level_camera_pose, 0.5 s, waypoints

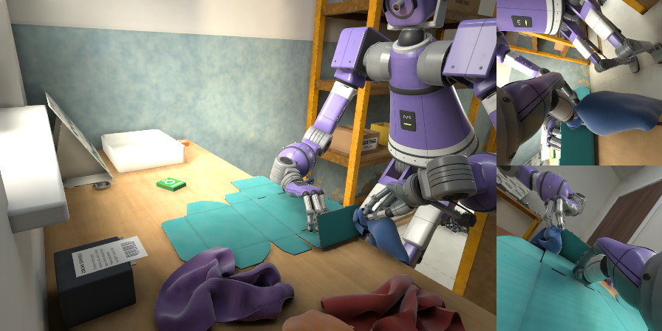R 189 403 705, 19 75 -63, 24 -66 -71, 0, tips 15 52 121, 22 58 127, 4 54 125, -13 47 122. L 308 363 666, -57 79 23, -38 0 -93, 0, tips 1 -44 121, 20 -43 123, 10 -55 129, -13 -47 122. Base. Camera 1155, 1 33 94, 100 -2 0
R547601426519575437524434429000t500500500i500500500m500500500r500500500 L577591417443579523462500407000t500500500i500500500m500500500r500500500 B500500500

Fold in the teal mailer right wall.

R548605426520577439524436427000t501498501i499491497m500496500 L594596420447585504493500400000t518472488i498513493m495517491
